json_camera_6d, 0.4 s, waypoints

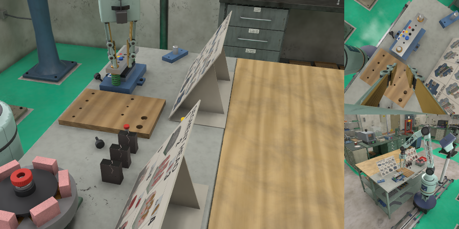R -171 -187 1164, -6 72 69, 97 -12 21, 36. Base. Camera 1515, 2 -83 -56
{"arm": {"position": [-0.171, -0.187, 1.164], "rotation": [-0.230, -0.682, 0.694, 0.971, -0.119, 0.205], "gripper": 0.036}, "base": [0.000, 0.000, 0.000]}

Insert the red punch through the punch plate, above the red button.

{"arm": {"position": [-0.149, -0.079, 1.060], "rotation": [-0.168, -0.596, 0.785, 0.985, -0.076, 0.152], "gripper": 0.036}, "base": [0.000, 0.000, 0.000]}
